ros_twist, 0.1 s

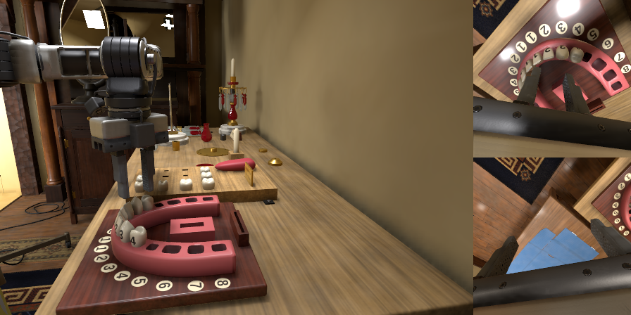R 395 -81 288, 0 0 -100, 0 100 0, 110. L 409 236 115, 0 0 -100, 26 97 0, 35. Base. Camera 779 -109 298, -44 86 -26, 89 46 1

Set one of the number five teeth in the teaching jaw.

right_twist: {linear: {x: 0.000, y: 0.000, z: 0.000}, angular: {x: 0.00, y: 0.00, z: 0.00}}
right_gripper: {position: 0.110}
left_twist: {linear: {x: -0.143, y: 0.145, z: -0.021}, angular: {x: 0.03, y: 0.00, z: -0.70}}
left_gripper: {position: 0.035}
cmd_vel: {linear: {x: 0.000, y: 0.000}, angular: {z: 0.00}}
